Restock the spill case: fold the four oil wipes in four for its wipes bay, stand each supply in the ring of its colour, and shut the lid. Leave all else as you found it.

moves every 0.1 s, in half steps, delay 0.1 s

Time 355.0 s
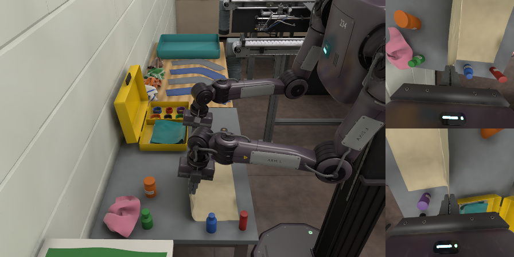C537 R501698495484599500401484504002e598644512 L498697425485599500599515496002e594645402

R526512502501502512500 L530516499502500510500
R524514501502500510500 L528516498500500509500
R525514499500500509500 L528516498500500509500
R525514499500500509500 L530516499500500509500
R527514500501500507500 L530514499500500509500
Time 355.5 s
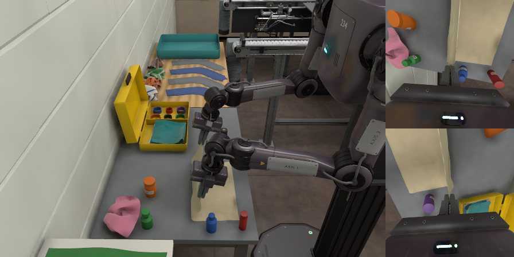C537 R508702495475597501403475504002e608647517 L506702425476597501597524496002e605647396

R528514498501500507500 L530514498501500507500
R527514500500500509500 L530514498501500507500
R527516500500500509500 L528514498500500509500
R527516500501500507500 L528514498500500509500
R525516499500500509500 L528518498500500509500
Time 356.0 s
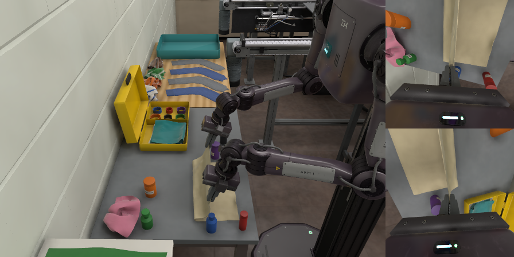C537 R515706495468595501405468504002e617647524 L514706424468595502595532496002e614647389

R523518498500500509500 L526518498500500509500e524494479
R525518499500500509500 L527518500500500509500
R524518501500500509500 L527518500500500509500
R523520498500500509500 L526518498500500509500
R521518498502500510500 L526520498500500509500
